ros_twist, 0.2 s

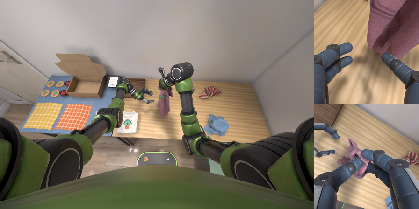R 544 -53 406, 55 -3 -84, 43 -85 31, 0, tips 0 -11 144, 12 1 146, -12 1 145. L 579 46 182, 15 -80 -58, -97 -22 6, 45, tips 0 32 145, 12 -30 147, -12 -30 147. Base. Head 0 63. Camera 98 1 1003, 45 0 -89, 0 -100 0

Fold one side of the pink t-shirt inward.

right_twist: {linear: {x: 0.000, y: 0.000, z: 0.000}, angular: {x: 0.00, y: 0.00, z: 0.00}}
right_gripper: {position: 0.000}
right_thumb: {thumb_x: 0.000, thumb_y: 0.000, thumb_z: 0.000}
right_index: {index_x: 0.000, index_y: 0.000, index_z: 0.000}
right_middle: {middle_x: 0.000, middle_y: 0.000, middle_z: 0.000}
left_twist: {linear: {x: 0.000, y: 0.000, z: 0.000}, angular: {x: 0.00, y: 0.00, z: 0.00}}
left_gripper: {position: 0.046}
left_thumb: {thumb_x: 0.000, thumb_y: 0.000, thumb_z: 0.000}
left_index: {index_x: 0.000, index_y: 0.000, index_z: 0.000}
left_middle: {middle_x: 0.000, middle_y: 0.000, middle_z: 0.000}
cmd_vel: {linear: {x: 0.000, y: 0.000}, angular: {z: 0.00}}
head: {pan: 0.00, tilt: 0.00}
